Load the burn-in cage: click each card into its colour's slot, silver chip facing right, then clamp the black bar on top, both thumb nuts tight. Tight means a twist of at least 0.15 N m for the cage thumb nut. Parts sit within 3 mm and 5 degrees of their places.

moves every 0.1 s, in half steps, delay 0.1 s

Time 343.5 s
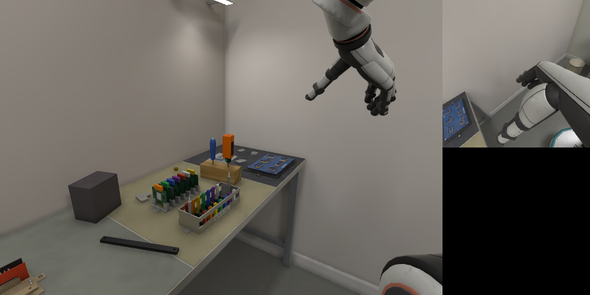C517 R583513412493575566600509500137t521485675i530648677m506649678r482650673l460647646e558466262

hold
Ri499500500m500498500
Ri497500500m500473498r500485502l500497502
Ri494500500m501437479r501441491l502469509
Ri493500499m502424446r502417458l509424494
Rm503448440r503433425l510416454
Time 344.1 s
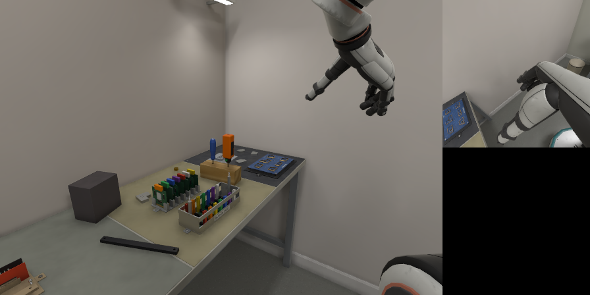C517 R583513412493575566600509500117t521484675i525648677m506597664r483604669l462623654e558466262

Rm502480459r502472437l506449436
Rm501496485r501496469l501488453
Rm500499492r501500493l500502480
Rm500500494r500500497l501500495
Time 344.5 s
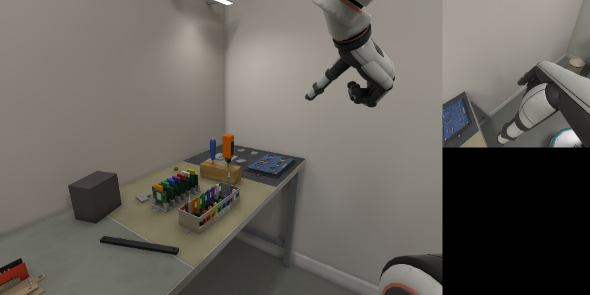C517 R583513412493575566600509500097t521484675i522643678m509562611r485557596l469554590e558466262

Rr500500498l501500497 B501497500
B504491500
B509482500
Rl500501499 B513472500
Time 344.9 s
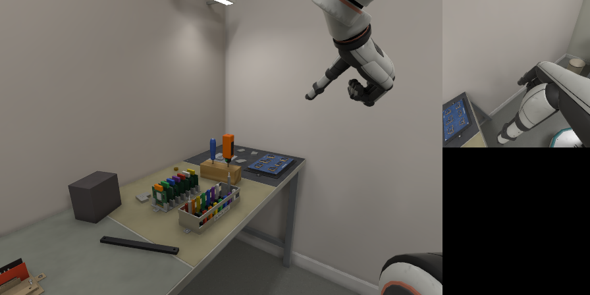C517 R584513414493574566600509500097t521484675i522643678m509562606r486557594l470555586e559466266

R501502506 B517463500
B520456500
B522450500
B525445501
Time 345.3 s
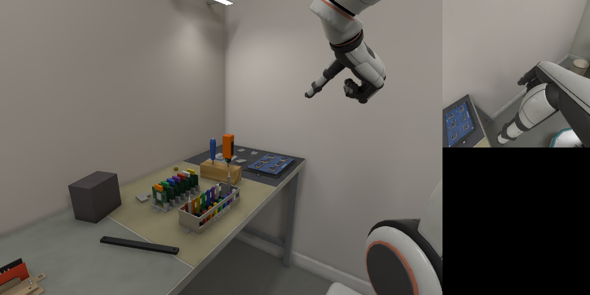C517 R589513432493574566600509500097t521484675i522643678m509562606r486557594l469555585e566466286

B526443501
B527440500
B528438500
B528439500
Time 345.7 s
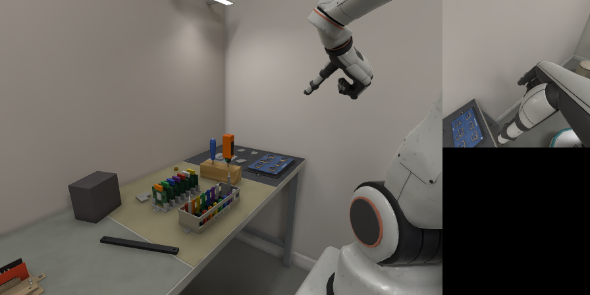C517 R598513459493575566600509500097t521484675i522643678m509562606r486557594l469555585e575466313

B527442500
B525444500
B522451500
B520456500
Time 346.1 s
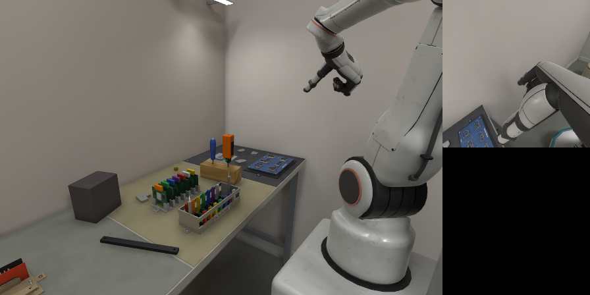C517 R606513486493575566600509500097t521484675i522643678m509562606r486557594l469555585e583466339

B517463501
B513471501
B509479500
B506488500
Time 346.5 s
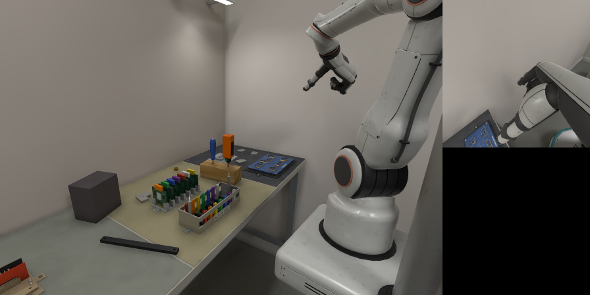C517 R611513502493575566600509500097t521484675i522643678m509562606r486557594l469555585e587466353

hold
hold
hold
hold
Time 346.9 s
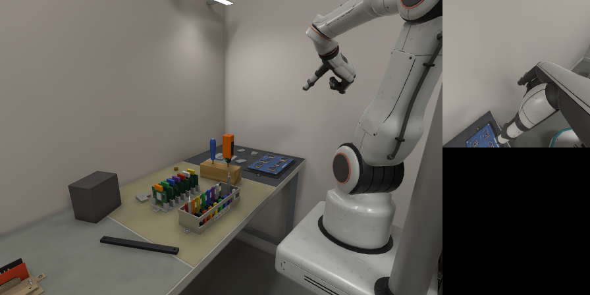C517 R611513503493575566600509500097t521484675i522643678m509562606r486557594l469555585e587466354

hold
hold
hold
R500504500
R500516500e500516500
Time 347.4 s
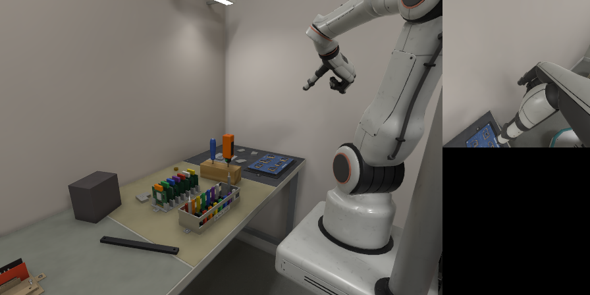C517 R612513503493575566600509500097t521484675i522643678m509562606r486557594l469555585e587466354

R500532500e500534500
R500544500e500544500
R500548500e500542500
R498548499e500540500
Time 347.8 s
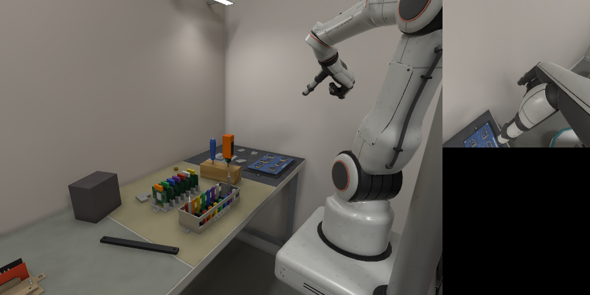C517 R612521503493575566600509500097t521484675i522643678m509562606r486557594l469555585e587475354

R498538499e500540500
R500524500e500538500
hold
R500498500
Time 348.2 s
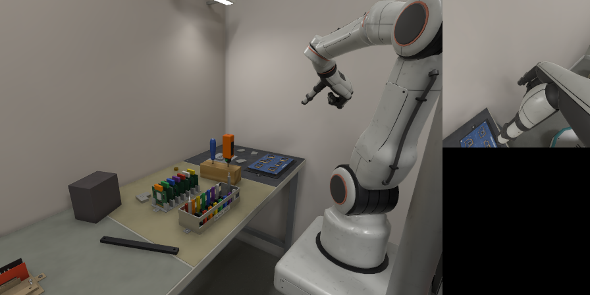C517 R612529503493575566600509500097t521484675i522643678m509562606r486557594l469555585e587482354

hold
hold
hold
R479498503498492499500t500505501i500497500
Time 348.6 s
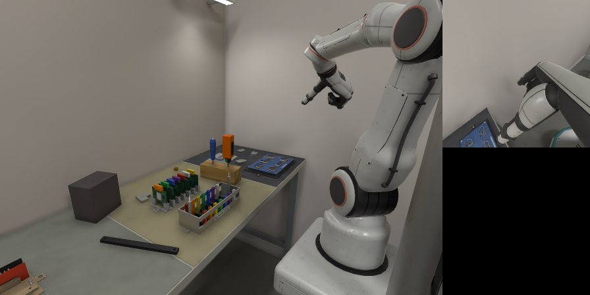C517 R612528503493575566600509500097t521484675i522643678m509562606r486557594l469555585e587481354

R452496507497482495500t500510501i500491500
R425494513495470493500t500514501i500492500
R405492515494460492500t500513500i500494498
R391492516494454492500t500512500i500492499
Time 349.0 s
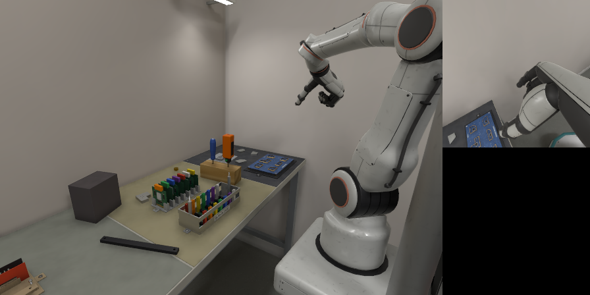C517 R596527506484578561598504520076t522500677i522632678m509562606r486557594l469555585e590481354

R384492516492452491500t500512500i500489500
R382496512492452491500t500512500i500487500
R378498506493452489500t500511500i500488500
R381500500495452491500t500510500i500488500
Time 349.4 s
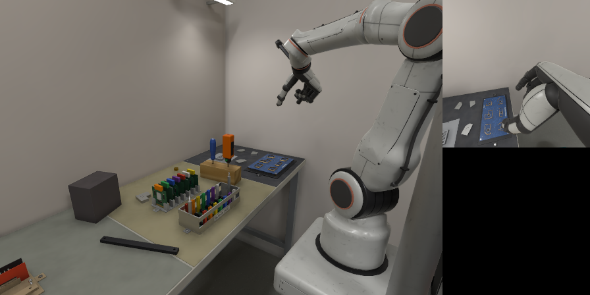C517 R570527507472583548585498552053t522515677i522617678m509562606r486557594l469555585e593481357

R380500497495450491500t500510500i500488500
R381504493495450491500t500510500i500488500
R378508488496450489500t500509500i500495500
R379512483496452489500t500508500i500495500
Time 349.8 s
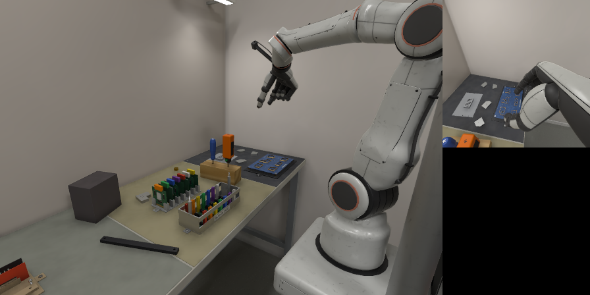C517 R543528505466588533561493579034t522527677i522603678m509562606r486557594l469555585e594480363

R378516478496452489500t500507499i500490498m500500498r500500498l501500498
R382518473497452487500t499500500i500498500m500501500r500501500l501500500
R383520469497452487500t500502500i500498500m500500501
R384524464499452489500t501515497i501487497m500500498r500501498l500500498
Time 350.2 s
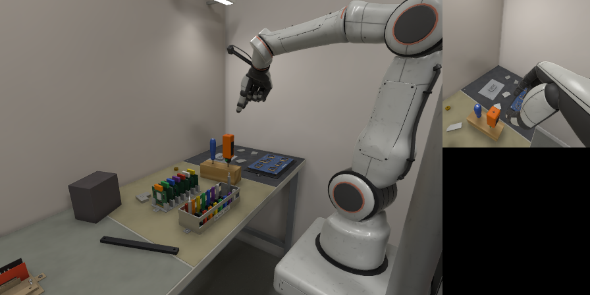C517 R517532499468593519529491595028t521531676i522599678m509562605r486557594l470555585e593478370

R388526460499454489500t500501500i499501500m500500501r500500501l501500500
R392530455499454489500m500500501r500499501l500500501
R392534452499454489500l500500501
R395538448499454489500
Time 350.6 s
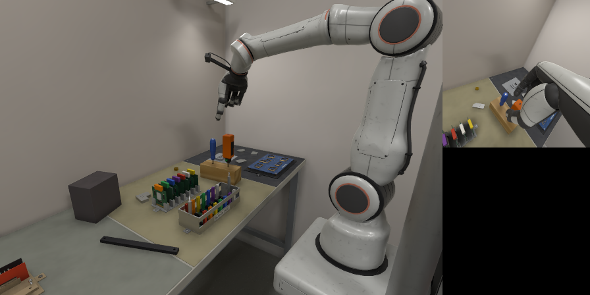C517 R493539490474596508495490599026t521533676i522599678m509562605r486557594l470555585e588478377

R396542443499454489500
R401542441500456490500
R406546438500458490500
R408552432502456488500
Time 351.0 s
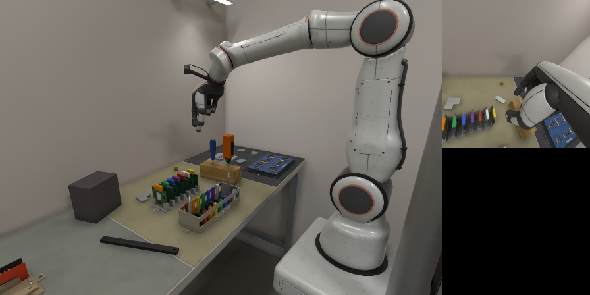C517 R471548477483599502462492592027t521533676i521600678m509562605r486557594l469556585e581478383

R412556430502458488500
R416558426500458490500
R422560425500460490500
R422560425502460491500
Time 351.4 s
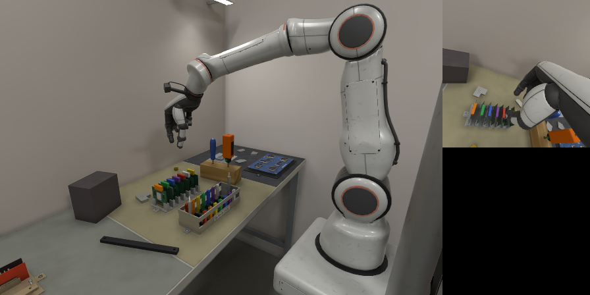C517 R453561461494600500435496575027t521533676i521600678m509562605r486557594l469556585e570479388

R429562429502462491500
R445568441501470493500
R464570462498480496500
R482562480
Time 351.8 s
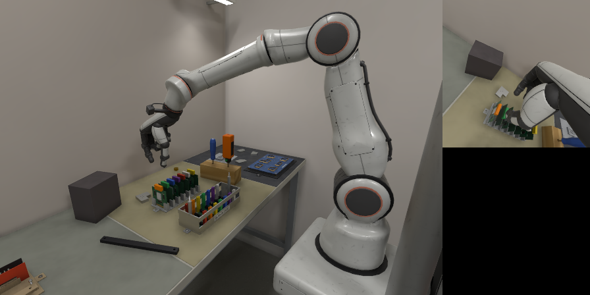C517 R440576449501600501419501559027t521533676i521600678m509562605r486557594l469556585e560482391

R498546493
R506522499500500503500
R504506501
hold
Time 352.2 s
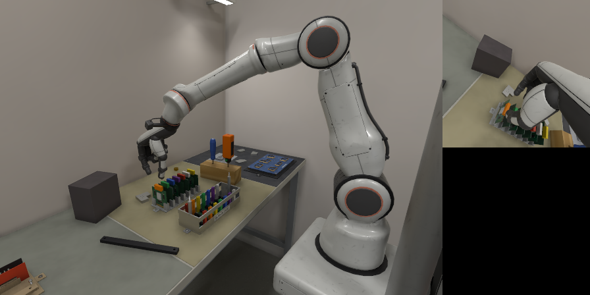C517 R440582448500600500418500558027t521533676i521600678m509562605r486557594l469556585e558483392

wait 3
R504498501
R506496499
hold
hold
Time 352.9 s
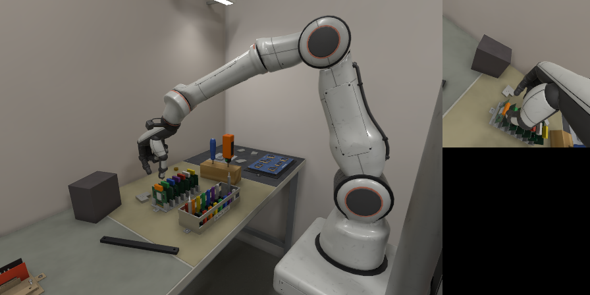C517 R440582448500600500418500558027t521533676i521600678m509562605r486557594l469556585e558483392

hold
R506514502
R510532503
R510542503
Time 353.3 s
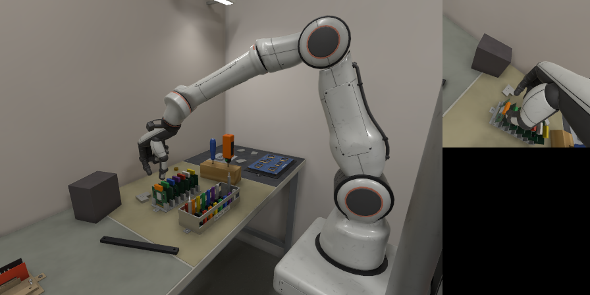C517 R441586448501600500418500558027t521533676i521600678m509562605r486557594l469556585e558483392

R510538503
R507532504
R506526502
R504524501
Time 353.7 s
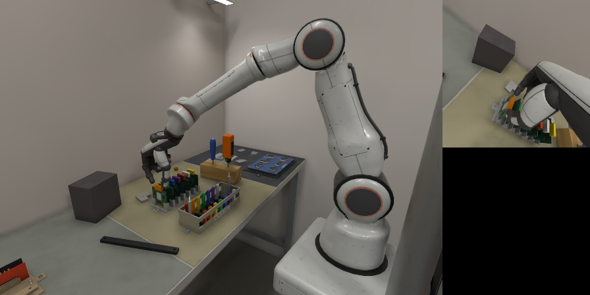C517 R442593449500600500418500558027t521533676i521600678m509562605r486557594l469556585e556484393

R503518500
R503510500
hold
hold
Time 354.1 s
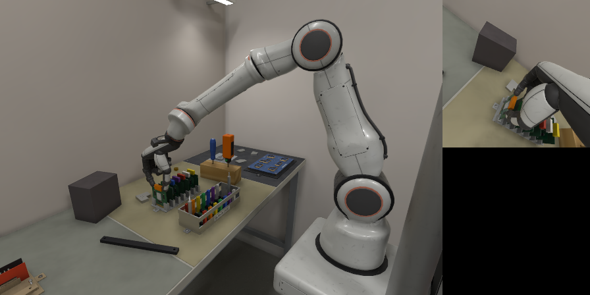C517 R442595449500600501418499558028t521532676i521599678m509562605r486557594l469556585e555484394

R504502498i500496500
R504496498i500491500
R503494500t501506499i501497499m500500499r500500499
Rt501510499i501495499m500500496r500501496l501501497
Rt501510499i501495499m500499495r500500496l501501496
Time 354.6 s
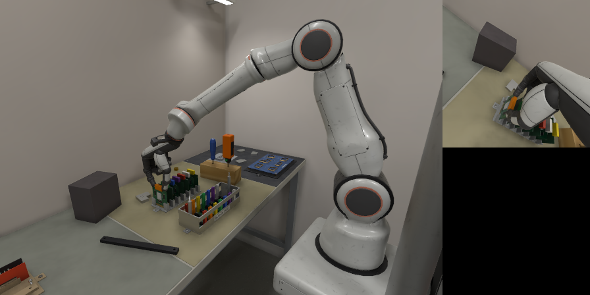C517 R442595449500600500418500558020t522537676i522594677m509562604r486557592l470556584e555484393

Rt500508499i500494499m500500495r500500496
R503494500t500508498i500492498m500500495r500500496l500501497
R503476500t500509498i500490498m500500496r500500496l500501497
R503454500t501510498i501489498m500500496r500501496l500501497
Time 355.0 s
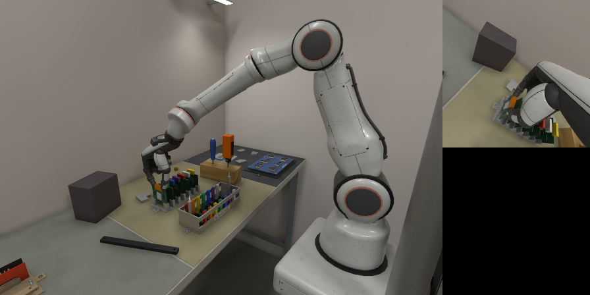C517 R442593449500600500418500558018t521539676i522594677m509562597r486557587l470557579e556484393

R503434500t501511498i502488497m500500496r500501496l500501497
R503424500t501513497i502487496m500500496r500501496l500501497
R503412500t501514497i502486496m500501496r500501497l500501497
R503406500499502502500r500501497l500501497
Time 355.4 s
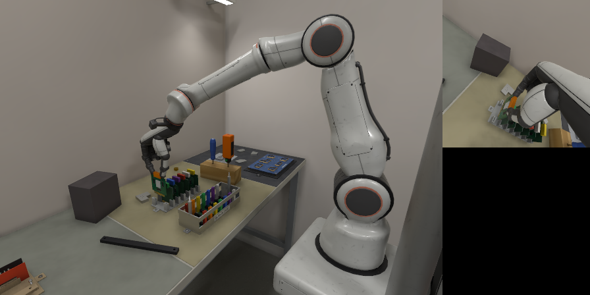C517 R442577449500600500419500558018t521539676i522593677m509562592r486558582l469559575e561482391

R511418496499518504500m500502498r499502498
R523438491498536506500
R530470486498548506500m500501499r499502499
R533490485499554507500
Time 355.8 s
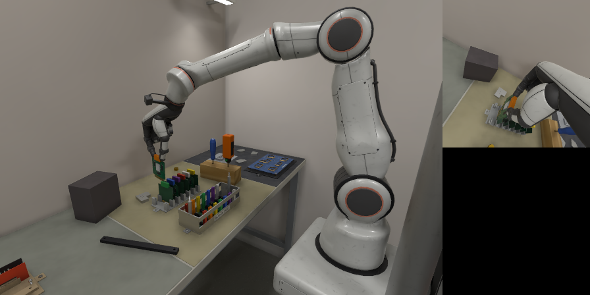C517 R445564447495600499434497575018t521539676i522593677m509564590r485560580l469559573e568480386

R535500485501556508500
R541500482500564510500
R543500479498572512500
R545502477497578513500
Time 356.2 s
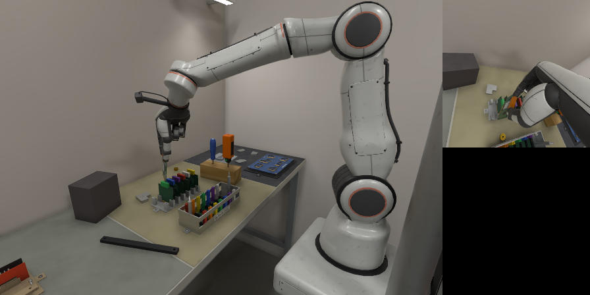C517 R453563443486599502477495597019t521539676i522593677m509564590r485561580l469559573e572479383

R546502478495580512500
R545502480492580509500
R543502479490580510500
R541502479487578510500
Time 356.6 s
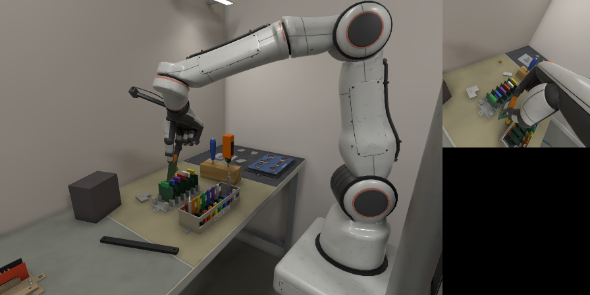C517 R462563439478597508537501593019t521539676i522593677m509564590r485561580l469559573e568479382

R542502480487578510500
R542502480484578510500
R539504481482578509500
R537502484481578508500
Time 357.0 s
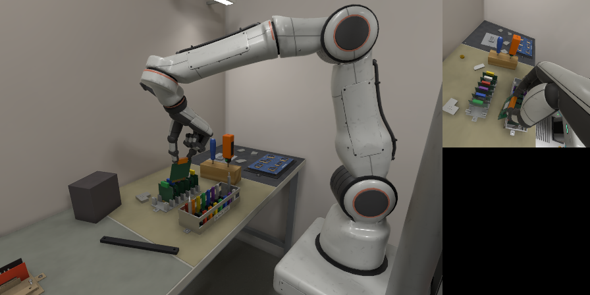C517 R470563434474596512581515557019t521539676i522593677m509564590r485561580l469559573e563481383

R534502484481580505500
R531500484480580499500
R530502486480580496500
R526502488478578492500
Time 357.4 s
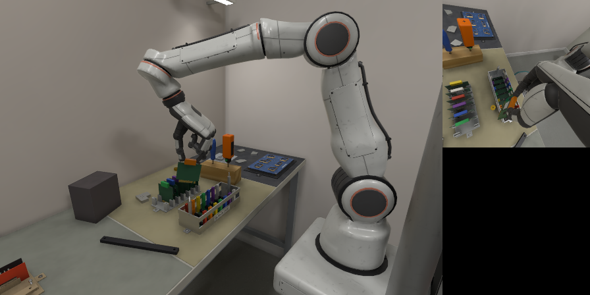C517 R477563431479597513598521499019t521539676i522593677m509564590r485561580l469559573e556483388

R523502491476576488500
R521510494477570487500
R519524495480560486500
R513544497486536489500
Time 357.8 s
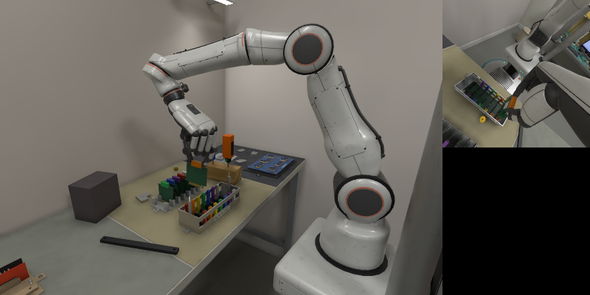C517 R482566429492600505585509448018t521539676i522593677m509564590r485561580l469559573e549487395

R506560499490514490500
R503560500495502491500
R502546501497500495500
R503524500
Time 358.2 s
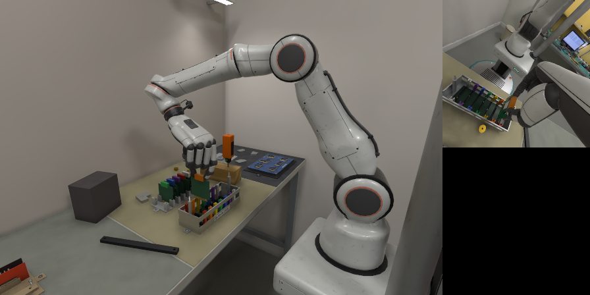C517 R483578428500600500581500442018t521539676i522593677m509564590r485561580l469559573e544491399

R503506500500500500500
hold
hold
R502510504
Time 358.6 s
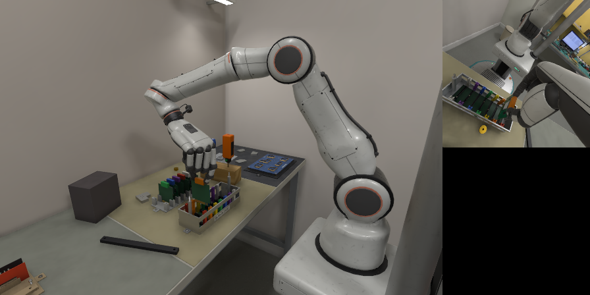C517 R483579428500600500581500442018t521539676i522593677m509564590r485561580l469559573e543491399

R501522506
R502528504
R503528500
R503534500
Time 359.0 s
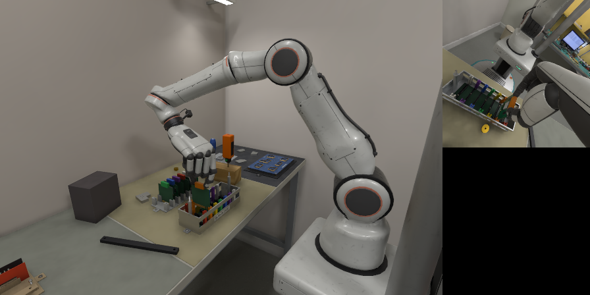C517 R483585429500600500581500442019t521539676i522593677m509564590r485561580l469559573e542493400

R503542500
R503538500
R503526500t500511498i501490498
R503512500t500504499i500497499
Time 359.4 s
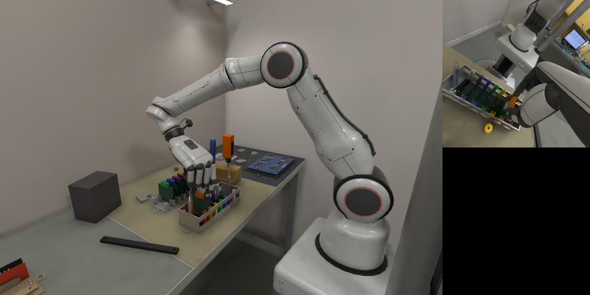C517 R483593429500600500581500442018t521539676i522594677m509564590r485561580l469559573e540494401

Rt500499500i500500499
Rt500498500i500501500
Rt500497500
Rt500497500i500501500
Ri500502500
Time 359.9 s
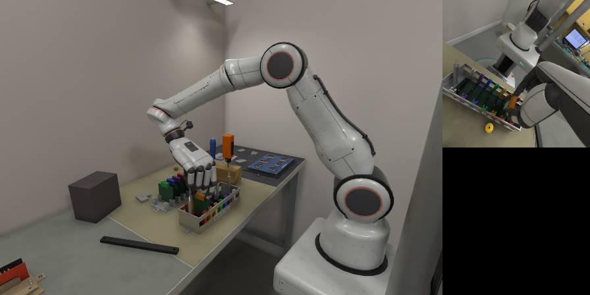C517 R483594429500600500581500442023t521536676i521596677m509564590r485561580l469559573e540494401

Ri501502500
R503496500t500498500m500499502r500499501l500499501
R504482498i500501500m500499507r500499502l501497504
R508468496i499501500m500499508r500497509l502496505
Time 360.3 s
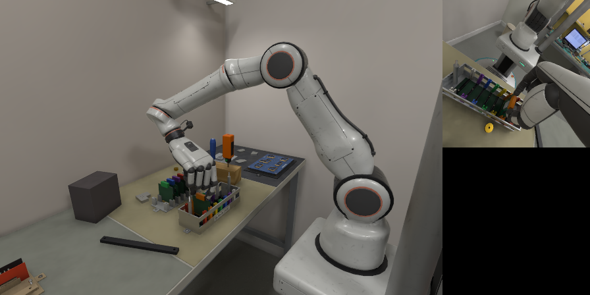C517 R483592429500600500581500442025t521534676i522598677m509563593r485560581l468558574e540494401

R519472490i499502500m500500509r500499506l501498507
R529484480m500500503r500499504
R529494480501500498500m500500503r500500503l501500502
R526500485m499500503r500500503l501500502
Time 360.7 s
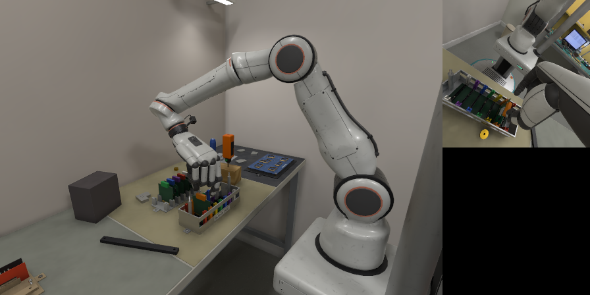C517 R487589426500600501581501442027t521534676i521600678m509563600r486558588l469556581e545490398

R518508491r500500503l501500503
R508516496m500500503r500500503
R503526500m500500503r500500503l500500502
R503532500r500499502
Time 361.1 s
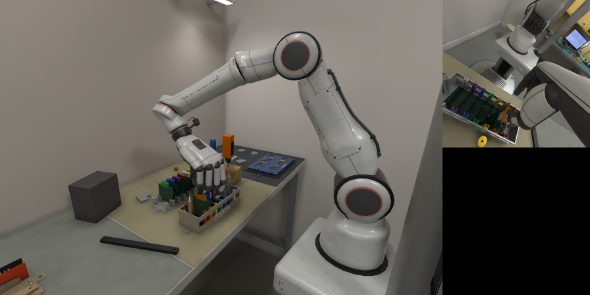C517 R489591425499600502581502442026t521535676i521601678m509562604r486558593l470556584e546489397

R504532498t501498501
Rt501497502m500500501l501500500
R506530499t501496502
hold
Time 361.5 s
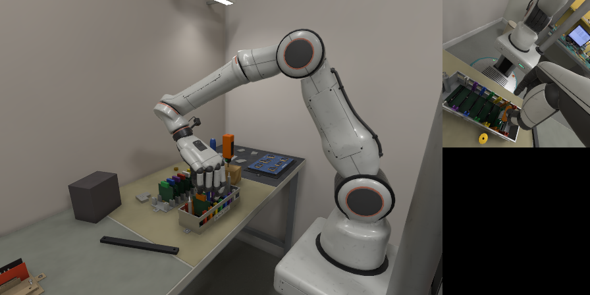C517 R489591425497600504581505442025t521535675i521601678m509562605r486557594l470555584e548488397

R506526499t500495503
R506506499
R504482501494496492500t500494502
R496456505497486495500t500495501
